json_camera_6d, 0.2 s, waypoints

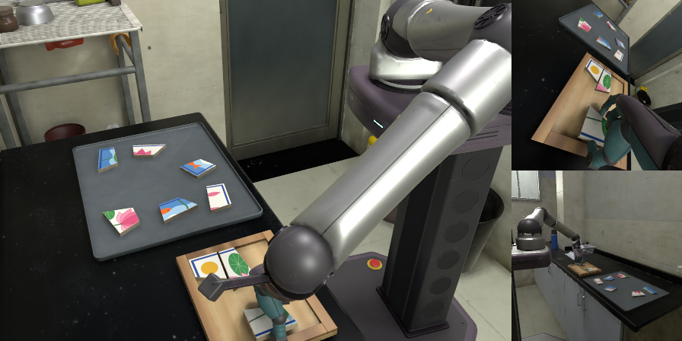R 20 235 727, 6 88 47, -25 -44 86, 32, tips 15 15 111, 15 79 112, 6 45 62, -10 43 56, -22 42 51. Base. Camera 623, -1 -83 -56
{"arm": {"position": [0.020, 0.235, 0.727], "rotation": [-0.967, 0.166, -0.193, -0.248, -0.441, 0.863], "gripper": 0.032, "thumb": [0.015, 0.015, 0.111], "index": [0.015, 0.079, 0.112], "middle": [0.006, 0.045, 0.062], "ring": [-0.010, 0.043, 0.056], "little": [-0.022, 0.042, 0.051]}, "base": [0.000, 0.000, 0.000]}

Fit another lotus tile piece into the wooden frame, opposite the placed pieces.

{"arm": {"position": [0.021, 0.238, 0.727], "rotation": [-0.967, 0.166, -0.193, -0.248, -0.441, 0.863], "gripper": 0.017, "thumb": [0.015, 0.018, 0.111], "index": [0.016, 0.076, 0.112], "middle": [0.006, 0.045, 0.063], "ring": [-0.010, 0.043, 0.056], "little": [-0.021, 0.041, 0.052]}, "base": [0.000, 0.000, 0.000]}
